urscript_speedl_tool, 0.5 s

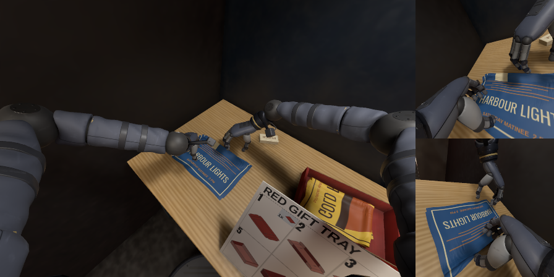R 122 563 437, -5 99 -13, -99 -3 16, 50, tips 15 14 124, 21 80 125, 4 79 125, -13 80 121, -28 82 109. L -49 562 416, 14 99 3, -3 3 -100, 51, tips 15 -14 124, 21 -80 125, 4 -80 125, -12 -80 121, -28 -81 109. Base. Head 0 49. Camera 1441, 0 75 66, 100 0 0

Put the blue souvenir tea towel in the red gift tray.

speedl(in_tool([-0.034, 0.059, 0.043, -0.08, -0.02, 0.59]), a=5) # right
rq_move(121) # right
set_thumb([0.000, 0.000, 0.000]) # right
set_index([0.000, 0.000, 0.000]) # right
set_middle([0.000, 0.000, 0.000]) # right
set_ring([0.000, 0.000, 0.000]) # right
set_little([0.000, 0.000, 0.000]) # right
speedl(in_tool([0.019, 0.069, 0.048, 0.06, -0.02, -0.44]), a=5) # left
rq_move(120) # left
set_thumb([0.000, 0.000, 0.000]) # left
set_index([0.000, 0.000, 0.000]) # left
set_middle([0.000, 0.000, 0.000]) # left
set_ring([0.000, 0.000, 0.000]) # left
set_little([0.000, 0.000, 0.000]) # left
set_base([0.000, 0.000, 0.000])
set_head([0.00, 0.00])
